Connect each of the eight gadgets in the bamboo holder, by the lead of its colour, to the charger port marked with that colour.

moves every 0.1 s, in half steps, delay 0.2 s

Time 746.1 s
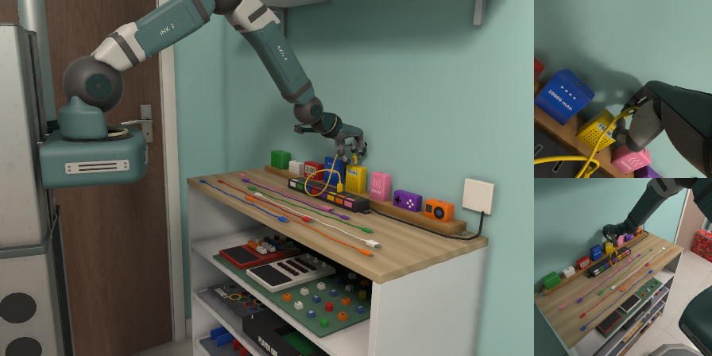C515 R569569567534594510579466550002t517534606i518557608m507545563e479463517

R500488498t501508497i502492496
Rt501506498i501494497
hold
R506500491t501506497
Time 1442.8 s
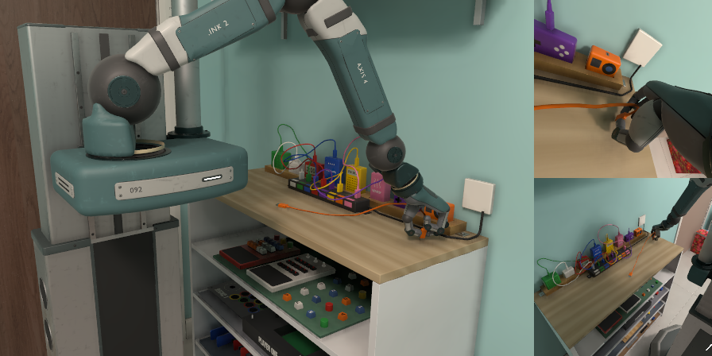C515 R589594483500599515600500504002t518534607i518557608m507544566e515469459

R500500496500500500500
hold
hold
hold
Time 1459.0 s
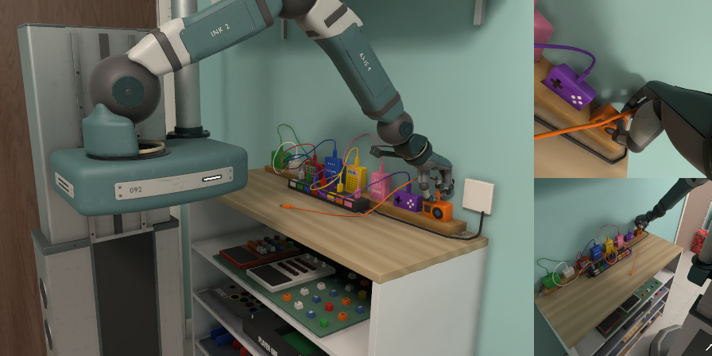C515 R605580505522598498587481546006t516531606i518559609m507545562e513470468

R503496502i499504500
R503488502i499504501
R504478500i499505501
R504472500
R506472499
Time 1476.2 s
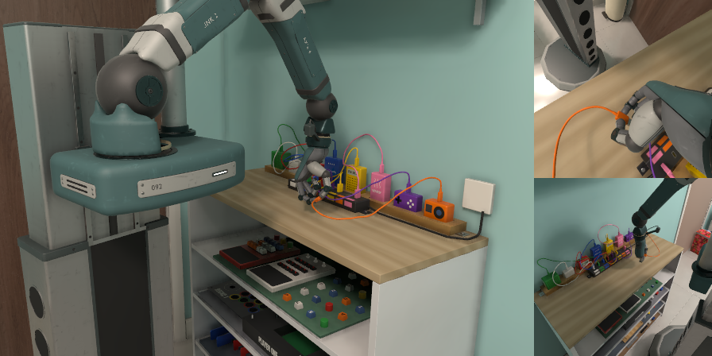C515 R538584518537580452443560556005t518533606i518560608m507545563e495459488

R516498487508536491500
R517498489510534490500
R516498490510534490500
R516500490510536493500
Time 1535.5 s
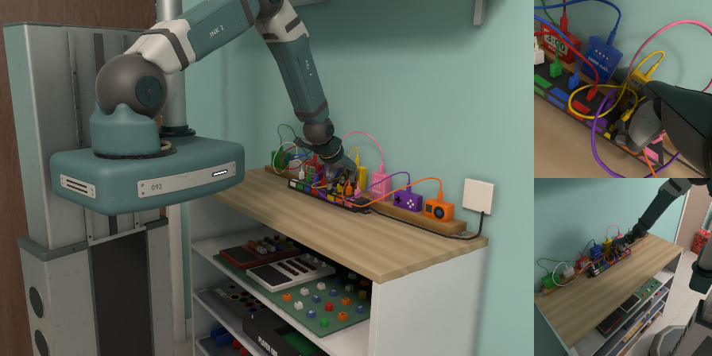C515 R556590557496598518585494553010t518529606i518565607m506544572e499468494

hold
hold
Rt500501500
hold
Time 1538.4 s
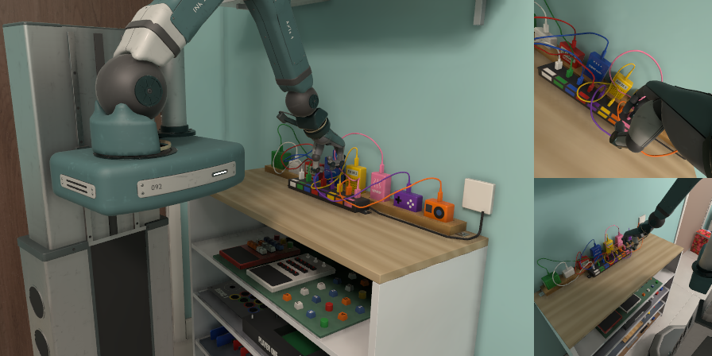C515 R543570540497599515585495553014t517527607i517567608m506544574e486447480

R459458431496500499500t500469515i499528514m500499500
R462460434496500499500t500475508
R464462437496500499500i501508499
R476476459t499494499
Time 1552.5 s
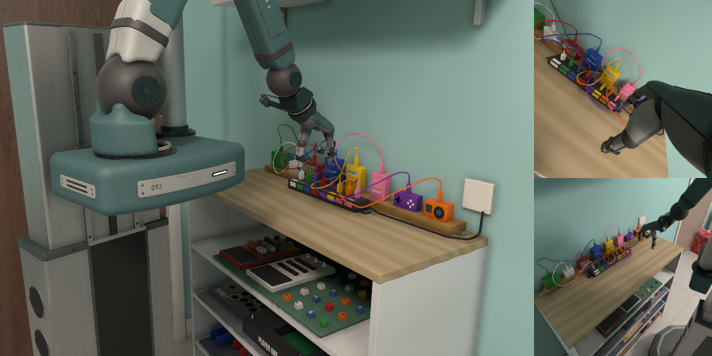C515 R536560522499599511585495552047t515503624i515587621m506543574e475436467

R530510513t500511484i501490489
R531510514501502499500t501510487i501491497
R531508514t501512493i501489500
R531508514i500495500
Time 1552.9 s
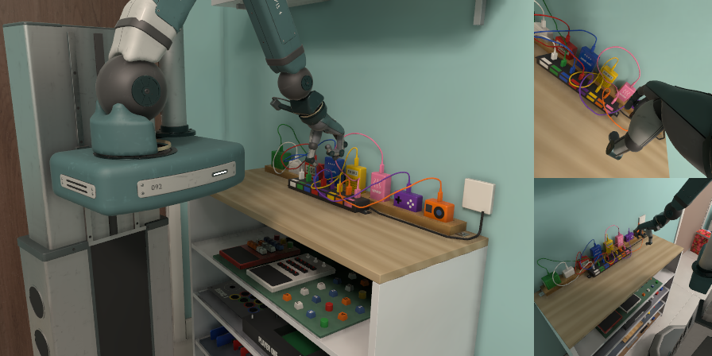C515 R542562525500599511586494552028t516515609i517574608m506543574e480439470

R531510514t501511499i501495500
R531510514500500500500t500504498i501494497m500500499
R531510514500502500500t500498500i500497500m500501500
R530512515t500499500
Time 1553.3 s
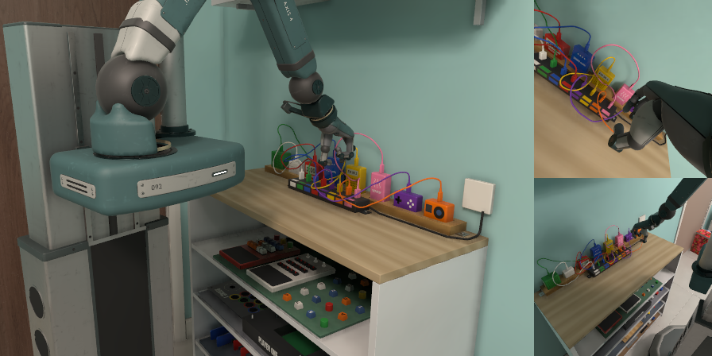C515 R549564528500599511586494551012t517527606i518565608m506543574e485442473

R530514515t501502501m500500501
R531516517i500501500
R531516517t500506498i501494497m500500499
R531516517501500499500t500502500i500501500m499500500
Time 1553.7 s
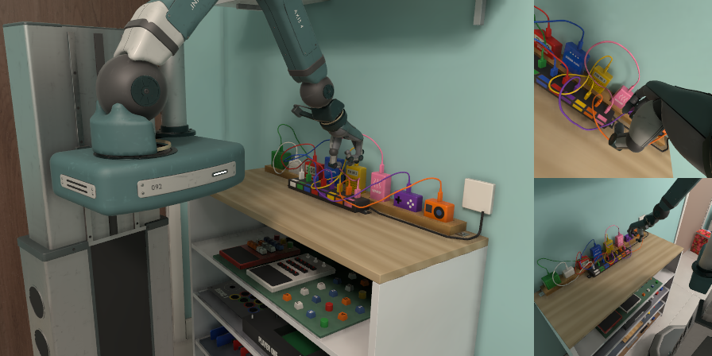C515 R556567532500599511586494550012t518527607i517564608m506543574e490447476

R530518515i500501500m499500500
R528518517t500499501m500500501
R528518517
R526520517
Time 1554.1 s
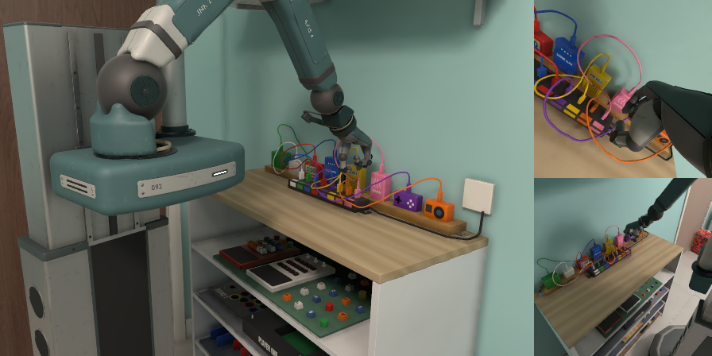C515 R562571536501599511586494550009t517530607i518564607m506543574e494452479

R520524514
R511528511
R506530508500498497500
R501528507
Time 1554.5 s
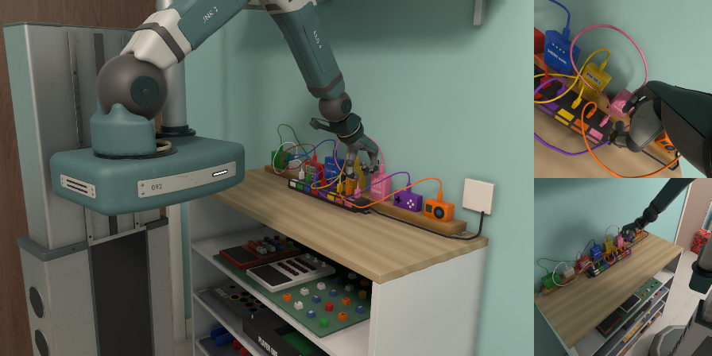C515 R566576539501599511586494550010t517529607i518565607m506543574e498457482

R500526506
R499522507500498500500
R496522507
R496520507
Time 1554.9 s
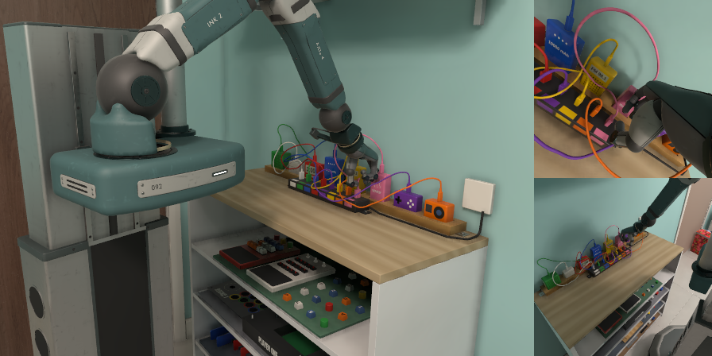C515 R567582540501599511586493551010t517529607i518565607m506543574e501461485

R497518506
R496516504500498500500
R497514503
R499514501
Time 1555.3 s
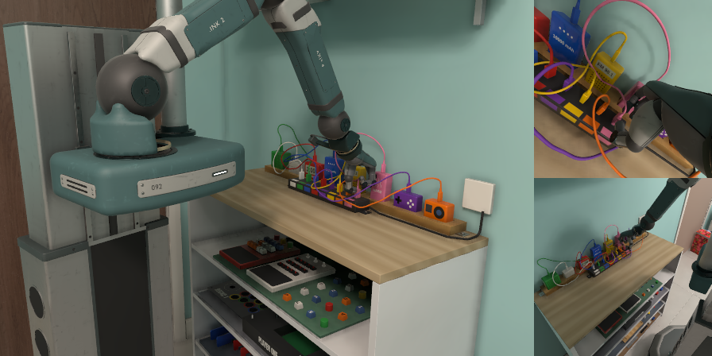C515 R566586542501599511585493552010t517529607i518565607m506543574e502464486

R499512501
R499508501
hold
hold
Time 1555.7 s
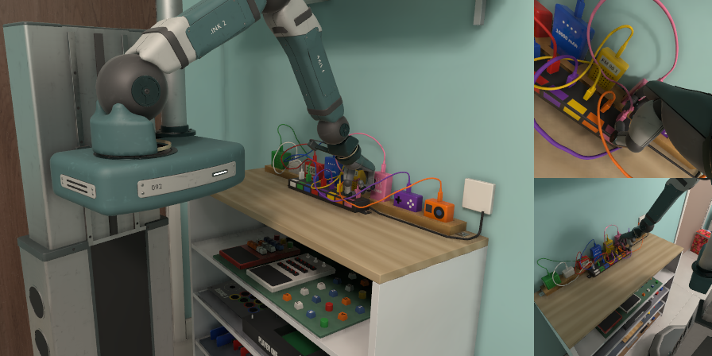C515 R566588542501599511585493552010t517529607i518565607m506543574e503466487

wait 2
R500498500t500505500i500495501
R499498501
hold
Rt500499500i500497500
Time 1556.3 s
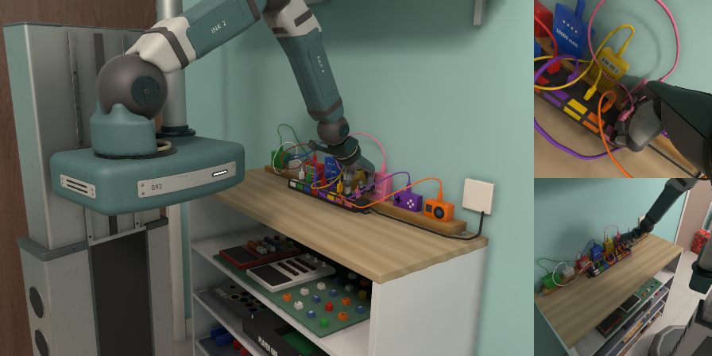C515 R566588542501599511585493552006t517532607i518562608m506543574e503466487

Rt501500499i501496498m500500499
Rt501504497i501494496m500500497
Rt501508496i502492495
Rm500500497
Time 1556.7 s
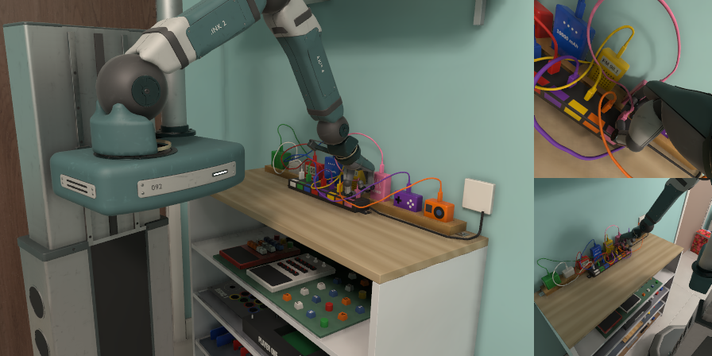C515 R566588542501599511585493552005t518532606i518559608m506543573e503466487

Rt501509496i502492496m500500497
Rm500500497
Rm500500497
Rm500500497
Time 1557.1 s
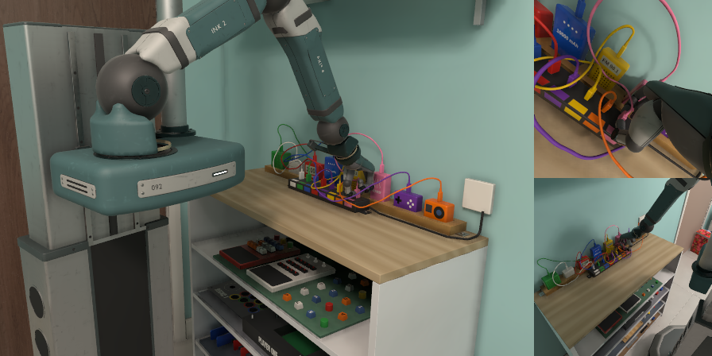C515 R566588542501599511585493552004t518533606i519559608m506544569e503466487

hold
Rm500500497
Rt501511494i501489494m500500497
R500502500t502519489i503482489m500501498
R500504500t504526483i505476483
R500506500i506476482m500501499
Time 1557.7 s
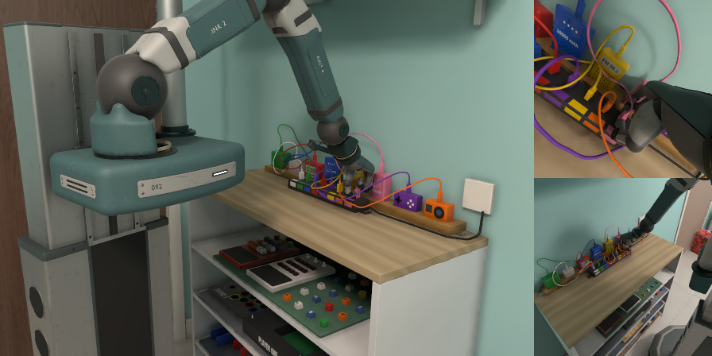C515 R566588542501599511585493552004t517533606i518560608m506544564e503466487

R500508500t504527482i506475482
R500510500
R500512500m500500499
R500514500
R500516500
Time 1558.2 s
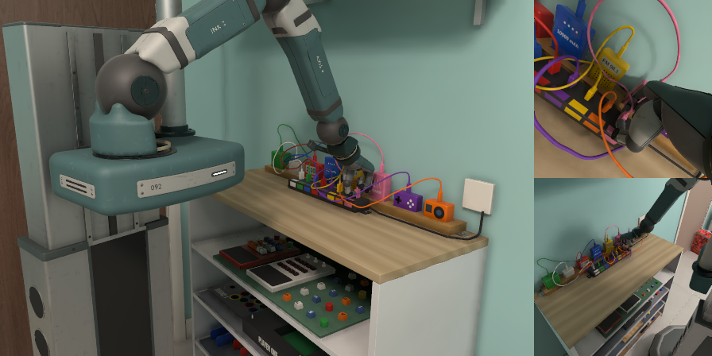C515 R566588542502599511585493552004t517533606i518560608m506545564e503466487

R500518500
R500520500
R500522500
R500524500
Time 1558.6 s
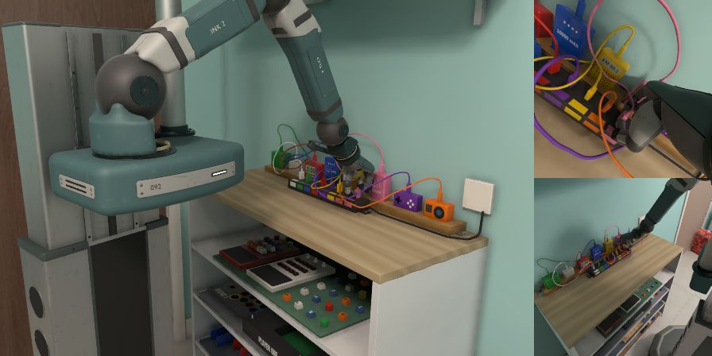C515 R566588542502599511585492552004t517533606i518560608m506545563e503466487

hold
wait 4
R500518500
R500512500
R500504500
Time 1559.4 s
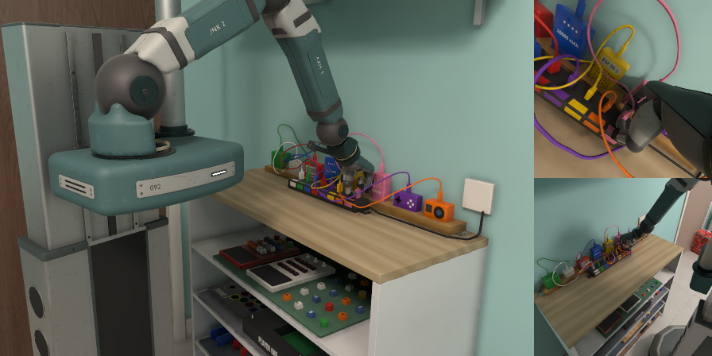C515 R566588542502599511585492552004t518533606i518560608m506545563e503466487

R499500501
R499500501
R500500500
hold
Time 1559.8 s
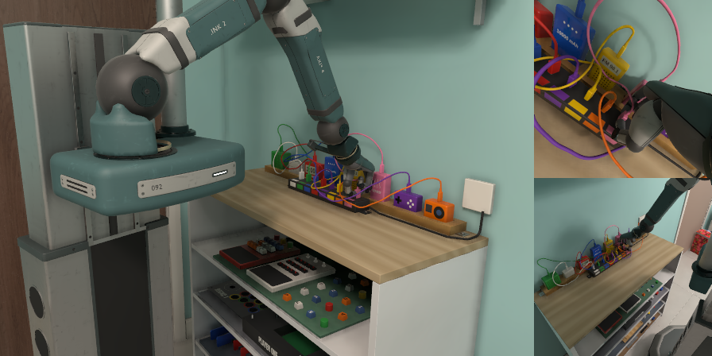C515 R566588542501599511585493552004t517533607i518560609m506545563e503466487

Ri506475480
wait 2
Rt502515492i503485492
Rt499500500i500499500
Rt500498500i500502500
Rt500495500i500504500
Rt500495501i499505500
Rt500496500
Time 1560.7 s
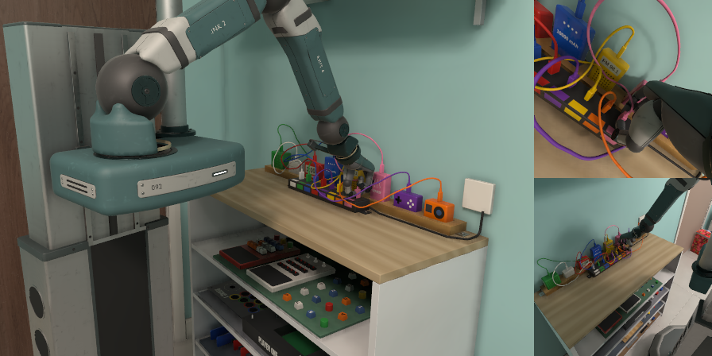C515 R566588542501599511585493552007t517531607i518561609m506545563e503466487

Rt500499500
Rt500501499
hold
hold
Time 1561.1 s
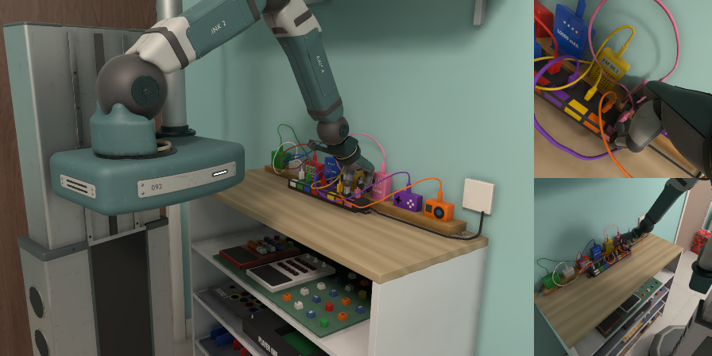C515 R566588542501599511585493552011t517528607i517565609m506545563e503466487

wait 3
R499490499i500500499
R501480496
R504474493
R504472490
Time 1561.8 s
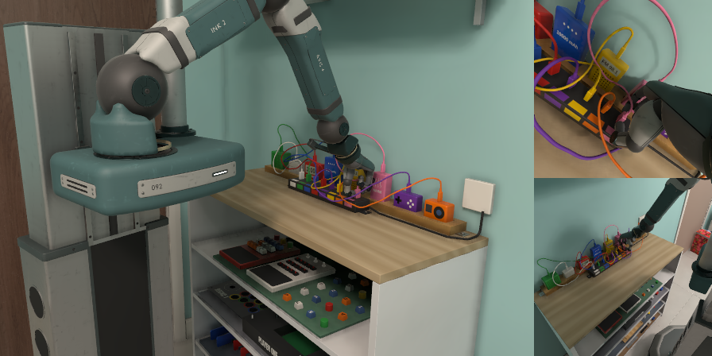C515 R566586542501599511585493552011t517529607i517565608m506545563e502464486

R504466487500502500500
R503462486
R499456484497500500500i500501500m500500501
R490456482m500499505
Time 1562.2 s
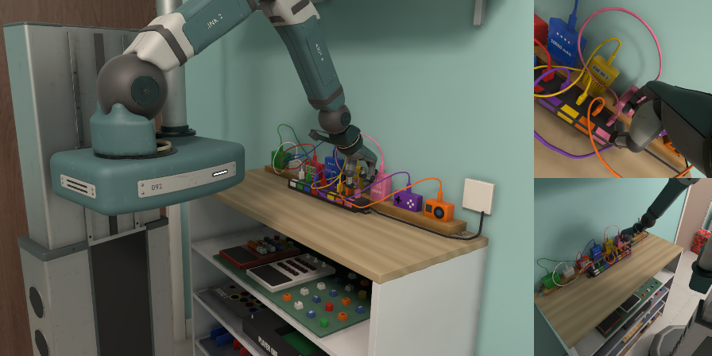C515 R567579540502599511585493551011t517529607i517565608m506545563e500459483

R474458477i500500499m500500506
R460464472499498501500i500499500m500500506
R452468469i500499500m500500506
R455472472499498501500m500499505
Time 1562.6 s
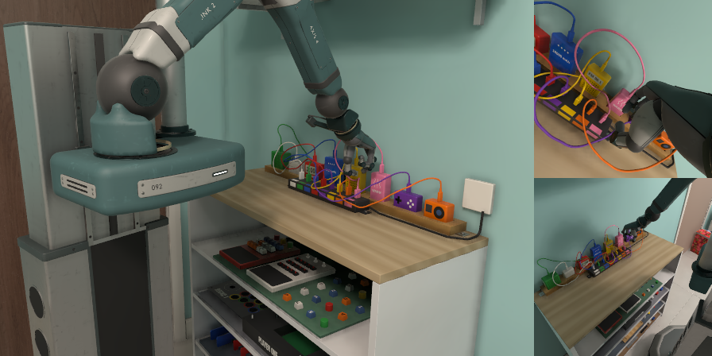C515 R562570535502600509585494552011t517529607i517565608m506544568e494451479

R472482483m500499504
R490494493m500500502
hold
hold
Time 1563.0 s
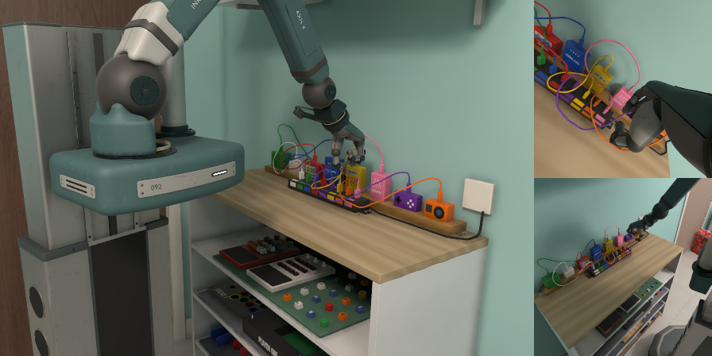C515 R555566531501600509585494553010t517529607i517565608m506543574e489446475

R479490487t500494500i500506500
R455484475t498485504i498517504
R445480468t498481513i497525516
R446480469t498474517i498531516
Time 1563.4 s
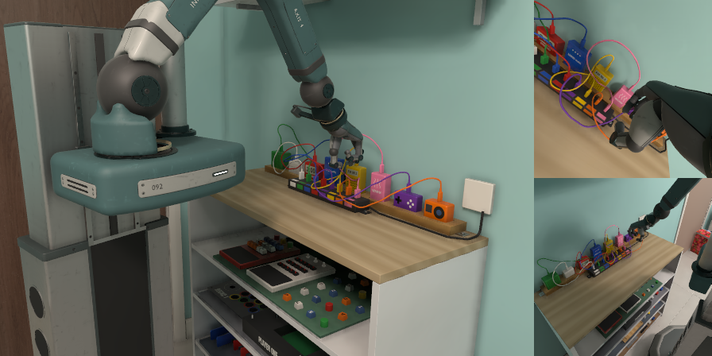C515 R551565528501600509585494553019t517523607i517571609m506544574e486443473

R448482471501500501500t500472512i500523510
R448482471t502478504
R448482471t500489499i501505498
R450482471t499496499i500503499
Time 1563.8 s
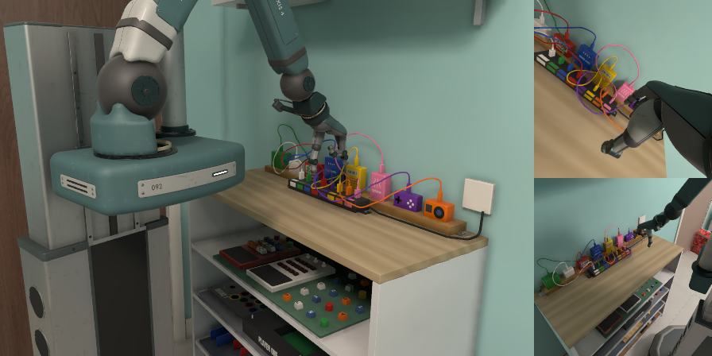C515 R540560521501600510585494553067t516492624i515603625m506544574e478437468

R469488483
R489496494
R500502500499500501500
hold
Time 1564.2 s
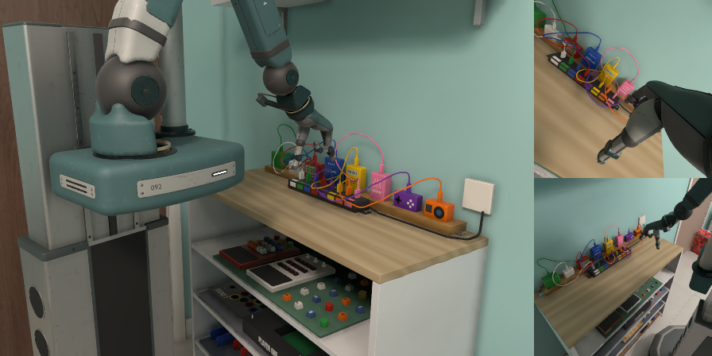C515 R533558517501599510584494553072t515488623i515605624m506544574e472434464

hold
hold
hold
hold
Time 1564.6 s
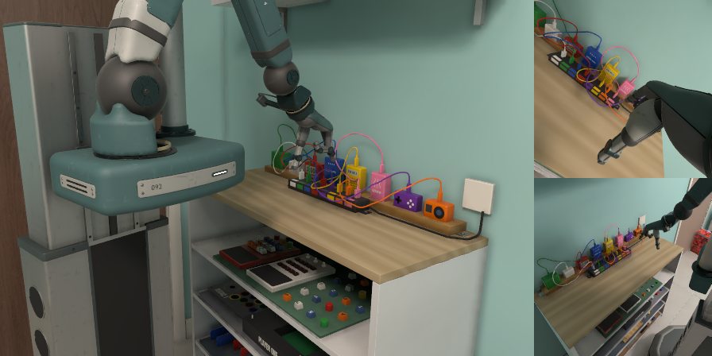C515 R533558517500600510584495553072t515488623i515606624m506544574e472434464

hold
hold
hold
hold
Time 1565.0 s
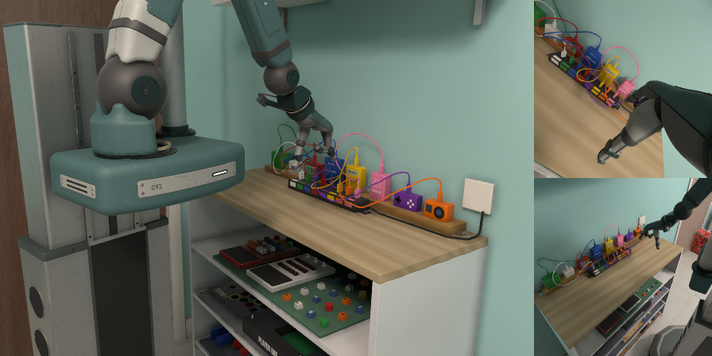C515 R533558517500600510584495553072t515488623i515606624m506544574e472434464

hold
hold
hold
hold
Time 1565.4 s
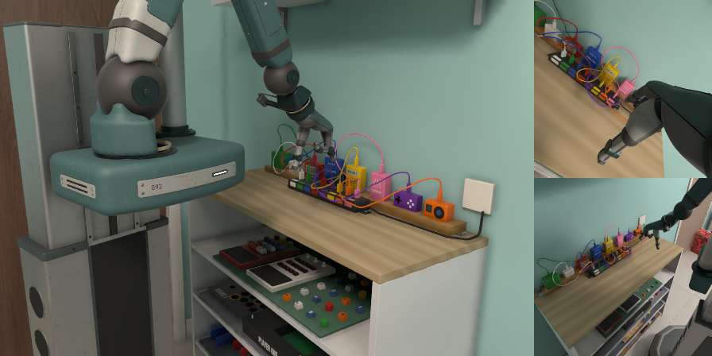C515 R533558517500600510584495553072t515488623i515606624m506544574e472434464

done
